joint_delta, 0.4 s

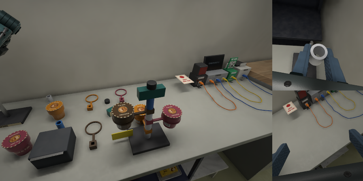R joints 124 85 -94 124 -103 68 37, 474 -350 1202, 82 7 -57, 8 -100 1, 110. L joints 84 60 -49 53 6 -109 -108, 421 735 1167, -27 76 -59, 94 34 1, 26. Torso joints 397. Base. Head 14 34. Camera 115 22 1343, 80 20 -57, 25 -97 0

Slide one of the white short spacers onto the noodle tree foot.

R500500500499500500500500 L482544511492513546483475 B500500500
